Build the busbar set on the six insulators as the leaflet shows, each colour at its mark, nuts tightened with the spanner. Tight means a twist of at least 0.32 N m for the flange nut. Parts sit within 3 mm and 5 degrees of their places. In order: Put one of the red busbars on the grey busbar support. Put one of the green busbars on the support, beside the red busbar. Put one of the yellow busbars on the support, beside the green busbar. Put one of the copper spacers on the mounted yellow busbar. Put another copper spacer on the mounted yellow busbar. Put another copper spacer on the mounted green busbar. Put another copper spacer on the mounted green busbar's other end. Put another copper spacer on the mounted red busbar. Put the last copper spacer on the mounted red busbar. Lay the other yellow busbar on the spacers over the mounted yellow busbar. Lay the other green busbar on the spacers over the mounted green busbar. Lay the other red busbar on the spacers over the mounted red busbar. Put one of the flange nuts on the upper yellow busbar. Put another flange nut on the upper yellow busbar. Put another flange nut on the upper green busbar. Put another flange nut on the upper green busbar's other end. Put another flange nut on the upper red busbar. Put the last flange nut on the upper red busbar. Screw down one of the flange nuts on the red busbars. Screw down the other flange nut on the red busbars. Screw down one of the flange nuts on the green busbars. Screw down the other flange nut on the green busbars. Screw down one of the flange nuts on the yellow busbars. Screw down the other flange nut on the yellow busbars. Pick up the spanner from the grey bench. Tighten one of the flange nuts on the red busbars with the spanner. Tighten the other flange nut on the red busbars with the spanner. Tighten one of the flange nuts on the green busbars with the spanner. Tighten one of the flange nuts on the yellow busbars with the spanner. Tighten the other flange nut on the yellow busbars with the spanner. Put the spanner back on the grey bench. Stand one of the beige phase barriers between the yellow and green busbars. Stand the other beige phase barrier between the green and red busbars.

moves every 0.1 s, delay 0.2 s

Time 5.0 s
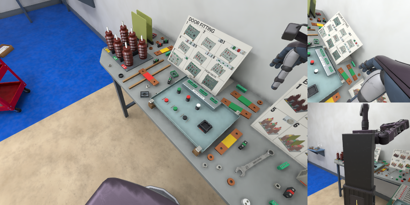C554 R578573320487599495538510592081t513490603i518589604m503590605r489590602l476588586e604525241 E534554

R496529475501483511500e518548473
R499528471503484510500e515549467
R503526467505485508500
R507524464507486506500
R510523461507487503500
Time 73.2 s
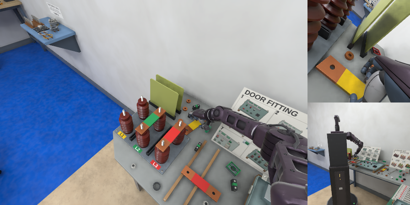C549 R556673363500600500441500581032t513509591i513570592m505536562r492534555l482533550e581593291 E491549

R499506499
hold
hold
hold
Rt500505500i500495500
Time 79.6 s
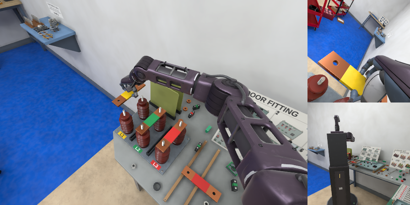C549 R473619367500600500425500566022t514515591i515562592m505538553r491536547l483532545e546571315 E491549

R506518495497499502500
R507524495497499502500
R505521496497499502500
R503517497
R501512497
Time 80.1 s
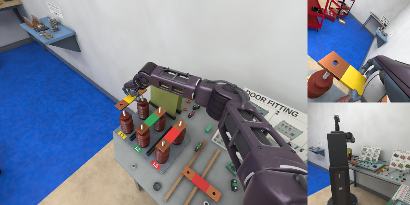C549 R475628366498600496424501565022t514515591i515562592m505538553r491536547l483532545e548576314 E491549

R499506498
hold
hold
hold
R500498498
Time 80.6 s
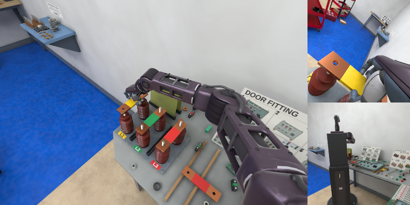C549 R475632366498600495424501565022t514515591i515562592m505538553r491536547l483532545e547578313 E491549

hold
R500499499
R499501499
R499502498
R499502498
hold
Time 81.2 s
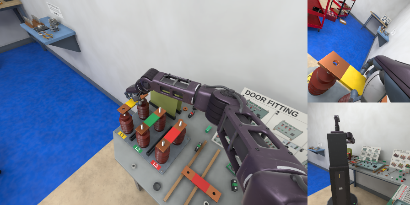C549 R476632366498600495424501565022t514515591i515562592m505538553r491536547l483532545e547578313 E491549

hold
hold
R499497499500501499500
hold
hold
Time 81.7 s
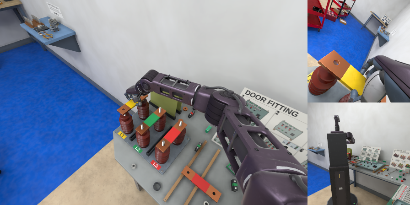C549 R476633366498600495424501565022t514515591i515562592m505538553r491536547l483532545e547579313 E491549

hold
R499499499
R499500499
hold
hold
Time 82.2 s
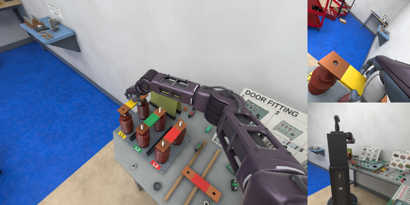C549 R476633366498600495424502565022t514515591i515562592m505538553r491536547l483532545e547579313 E491549

hold
R500503498
R500508498
R500511498
R499510499
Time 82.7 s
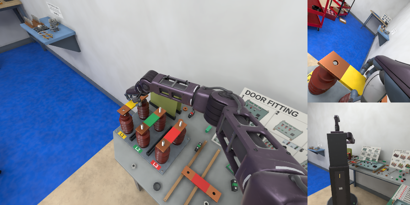C549 R476635366498600495424502565022t514515591i515562592m505538553r491536547l483532545e546580313 E491549

R499511499
R499510499
R500505499
hold
R499498498
